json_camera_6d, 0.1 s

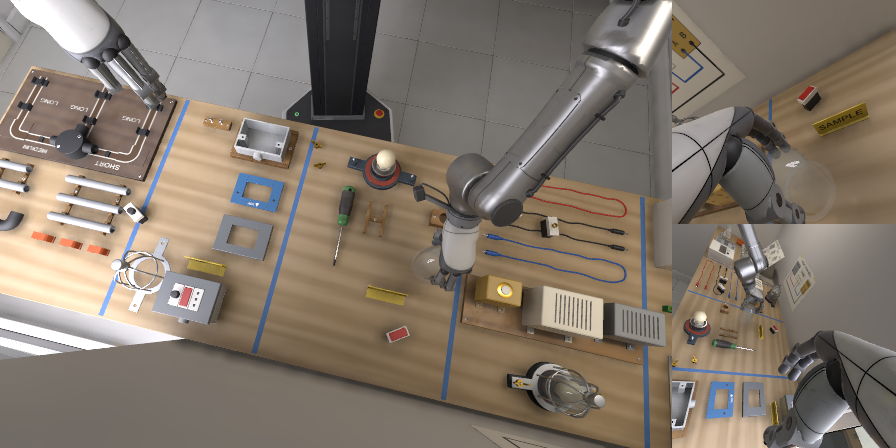R -297 -216 508, -2 28 96, 72 67 -18, 68, tips 12 9 134, 26 92 135, 7 93 136, -11 44 71. L 223 84 764, -2 27 96, -4 -96 27, 67, tips 11 -6 134, 26 -88 136, 7 -89 135, -11 -43 71. Base. Camera 1675, 2 -27 -96
{"right": {"position": [-0.297, -0.216, 0.508], "rotation": [0.694, -0.688, 0.211, 0.719, 0.671, -0.179], "gripper": 0.068, "thumb": [0.012, 0.009, 0.134], "index": [0.026, 0.092, 0.135], "middle": [0.007, 0.093, 0.136], "ring": [-0.011, 0.044, 0.071]}, "left": {"position": [0.223, 0.084, 0.764], "rotation": [-0.999, 0.033, -0.029, -0.039, -0.962, 0.272], "gripper": 0.067, "thumb": [0.011, -0.006, 0.134], "index": [0.026, -0.088, 0.136], "middle": [0.007, -0.089, 0.135], "ring": [-0.011, -0.043, 0.071]}, "base": [0.000, 0.000, 0.000]}

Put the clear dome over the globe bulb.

{"right": {"position": [-0.297, -0.215, 0.508], "rotation": [0.694, -0.688, 0.212, 0.719, 0.671, -0.178], "gripper": 0.068, "thumb": [0.012, 0.008, 0.134], "index": [0.026, 0.093, 0.135], "middle": [0.007, 0.093, 0.136], "ring": [-0.011, 0.043, 0.071]}, "left": {"position": [0.223, 0.084, 0.764], "rotation": [-0.999, 0.033, -0.029, -0.039, -0.962, 0.271], "gripper": 0.065, "thumb": [0.011, -0.006, 0.134], "index": [0.026, -0.087, 0.136], "middle": [0.007, -0.090, 0.135], "ring": [-0.011, -0.043, 0.071]}, "base": [0.000, 0.000, 0.000]}
